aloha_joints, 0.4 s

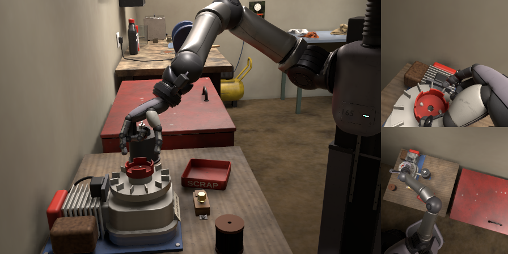R joints 144 44 24 97 80 42 -65, 612 -270 187, 37 32 -87, 61 -79 -3, 37, tips 13 5 105, 13 73 105, 5 37 62, -8 34 55. Torso joints 726. Base. Camera 1072 286 502, -70 -63 -35, -66 75 -3
[2.513, 0.762, 0.417, 1.690, 1.400, 0.725, -1.136, 0.47, 0.013, 0.005, 0.105, 0.013, 0.073, 0.105, 0.005, 0.037, 0.062, -0.008, 0.034, 0.055, 0.726, 0.000, 0.000, 0.000]

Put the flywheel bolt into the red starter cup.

[2.608, 0.605, 0.426, 1.809, 1.573, 1.057, -1.055, 0.21, 0.013, 0.020, 0.105, 0.013, 0.061, 0.105, 0.005, 0.037, 0.062, -0.008, 0.034, 0.055, 0.726, 0.000, 0.000, 0.000]
